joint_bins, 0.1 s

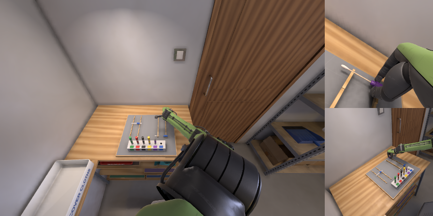R joints 6 40 67 -42 59, 494 -575 41, 16 -15 -98, 60 -77 22, 4, tips 15 32 125, 16 59 126, 6 43 74, -10 41 66. Torso joints 800. Base. Head -51 44. Camera 102 -64 759, 45 -56 -69, -78 -63 0

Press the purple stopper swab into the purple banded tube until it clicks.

126 130 133 124 130 2 128 128 128 128 128 128 128 128 128 128 128 128 128 128 128 128 128 128
